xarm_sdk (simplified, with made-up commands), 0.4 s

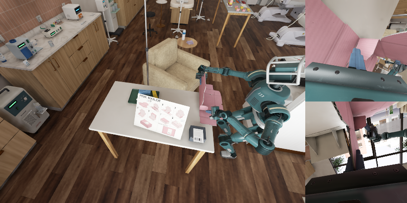R 553 -128 992, 0 99 -15, -100 0 4, 3. L 483 140 899, 47 -57 -67, 25 -64 72, 0. Base. Camera 826 972 1929, 13 -63 -76, -98 -20 0
right.set_servo_cartesian([552.8, -127.6, 991.9, 164.9, 81.3, -105.0])
right.set_gripper_position(20)
left.set_servo_cartesian([483.2, 140.4, 899.0, 132.9, -9.2, 31.1])
left.set_gripper_position(0)
base.move(0.0, 0.0, 0.0)

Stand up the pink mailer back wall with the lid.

right.set_servo_cartesian([578.7, -127.8, 985.6, 124.4, 73.4, -143.5])
right.set_gripper_position(0)
left.set_servo_cartesian([465.4, 156.3, 902.5, 130.3, 4.2, 47.7])
base.move(0.1, 0.0, 0.0)
